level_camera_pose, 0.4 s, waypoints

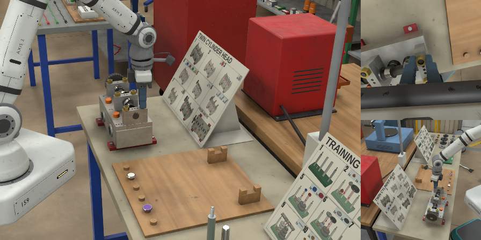R -103 721 1515, 0 100 0, 17 0 -99, 16. Base. Camera 871, 1 46 89, 100 -2 0
R474680629500600500517500401016 B500500500

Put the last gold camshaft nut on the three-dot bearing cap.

R474680629500600500427501432000
